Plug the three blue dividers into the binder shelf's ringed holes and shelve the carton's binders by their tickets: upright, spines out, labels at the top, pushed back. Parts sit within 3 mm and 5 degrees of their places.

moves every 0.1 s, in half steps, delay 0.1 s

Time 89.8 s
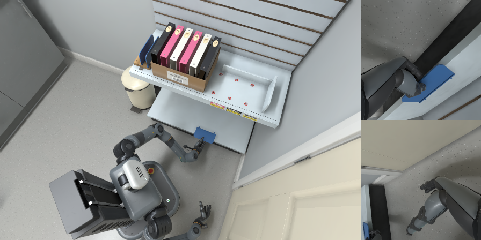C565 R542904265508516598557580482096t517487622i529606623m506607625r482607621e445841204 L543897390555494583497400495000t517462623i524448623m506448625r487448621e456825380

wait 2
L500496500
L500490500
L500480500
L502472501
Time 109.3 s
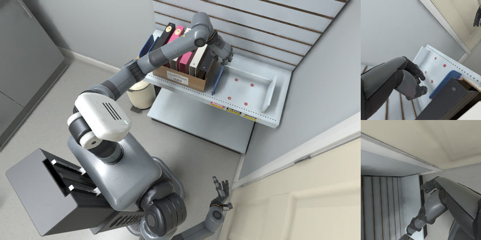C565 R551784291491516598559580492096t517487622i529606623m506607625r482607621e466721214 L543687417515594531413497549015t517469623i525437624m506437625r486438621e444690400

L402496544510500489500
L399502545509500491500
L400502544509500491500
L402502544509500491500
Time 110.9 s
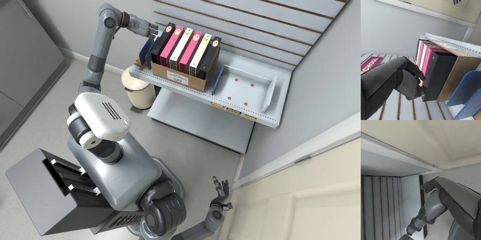C565 R551784291491516598559580492096t517487622i529606623m506607625r482607621e466721214 L459685454541573555414510550015t517469623i525438625m506437625r486438621e388710386

L446560522513498491500
L472576511513498493500
L489568504511500496500
L497552501507500499500
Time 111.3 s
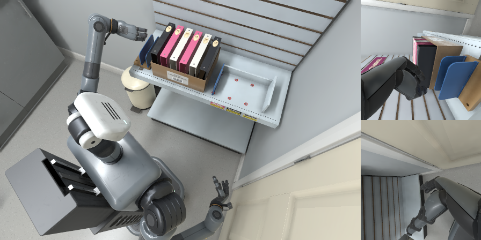C565 R551784291491516598559580492096t517487622i529606623m506607625r482607621e466721214 L447696460545564562415511551015t517469623i525438625m506437625r486438621e385717377

L501532498504500500500
L501516498
hold
hold
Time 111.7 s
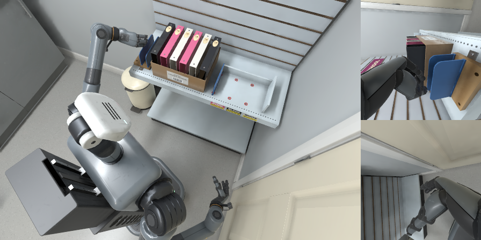C565 R551784291491517598559580492096t517487622i529606623m506607625r482607621e466721214 L447704460546561564415510552015t517469623i525438625m506437625r486438621e385720372

hold
L504510506
L508522515501498498500
L510530521
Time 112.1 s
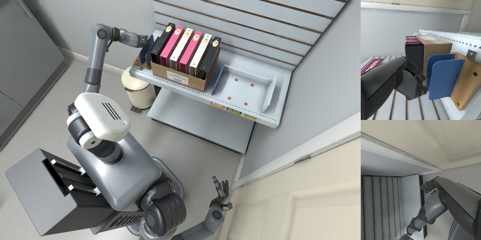C565 R551784291491516598559580492096t517487622i529606623m506607625r482607621e466721214 L447706461546562564415510552015t517469623i525438625m506437625r486438621e386720372

L510534521
L508532515
L504528506
L500524500
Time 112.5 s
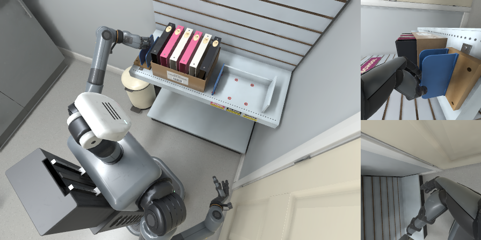C565 R551784291491517598559580492096t517487622i529606623m506607625r482607621e466721214 L449712465546561565415510551015t517469623i525438625m506437625r486438621e388721372

L500520500
L500512500
L500504500502500501500
hold
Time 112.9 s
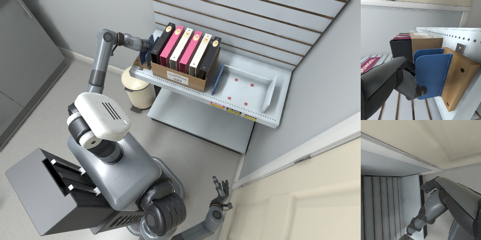C565 R551784291491516598559580492096t517487622i529606623m506607625r482607621e466721214 L449716465546561565415510551015t517469623i525438625m506437625r486438621e388722371

hold
Lt500498501i500504500m500503500r500502500
Lt500496501i499506500m500505500r500504500
Lt500496500i499507499m500505500
Lt500494500i499507500m500505500r500504500
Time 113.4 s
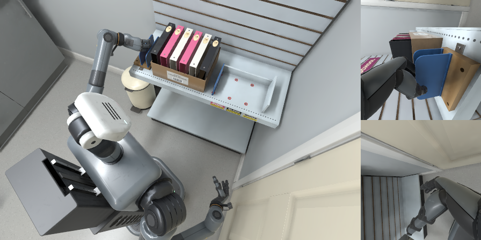C565 R551784291491516598559580492096t517487622i529606623m506607625r482607621e466721214 L449716465546561565415509551011t517468624i525440625m506440625r486439621e388722371

Lt500494500i499506500m500505500r500504500
Lt500495500m500505500r500504500
Lt501493498i500506498m500502499r501506500
Lt503479491i499513494m500504497r501507500
